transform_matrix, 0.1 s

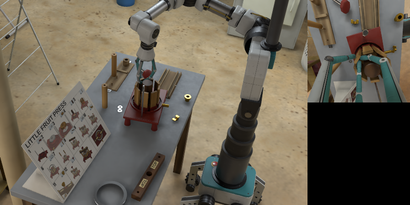R 529 73 164, 7 -3 -100, -76 65 -7, 13, tips 0 -18 199, 7 6 199, -8 6 198. Base. Camera 119 1560 1378, 17 -73 -66, -96 -28 7
matrix: -0.651 -0.756 0.069 0.529 -0.758 0.651 -0.030 0.073 -0.022 -0.072 -0.997 0.164; gripper: 0.013; thumb: 0.000 -0.018 0.199; index: 0.007 0.006 0.199; middle: -0.008 0.006 0.198
base: 0.000 0.000 0.000

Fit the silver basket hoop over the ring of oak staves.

matrix: -0.651 -0.756 0.069 0.529 -0.758 0.651 -0.030 0.072 -0.022 -0.072 -0.997 0.164; gripper: 0.019; thumb: 0.000 -0.017 0.199; index: 0.013 0.008 0.199; middle: -0.013 0.008 0.199
